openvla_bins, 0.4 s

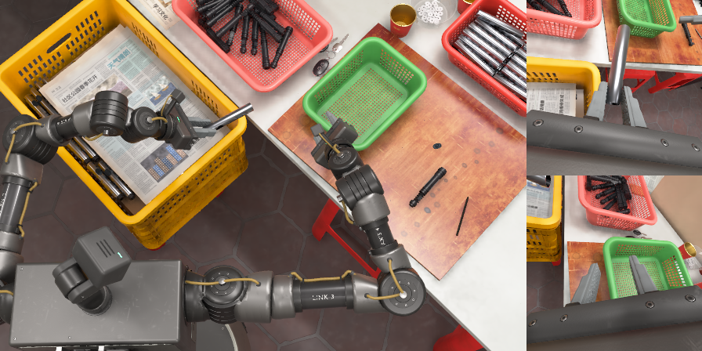R 148 -124 1828, -20 -53 83, 58 -74 -33, 45. L -137 -119 1852, 71 -2 70, 47 76 -46, 22. Camera 1867, -4 -34 -94

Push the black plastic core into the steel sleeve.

170 140 134 127 125 186 103 118 147 122 118 107 89 0
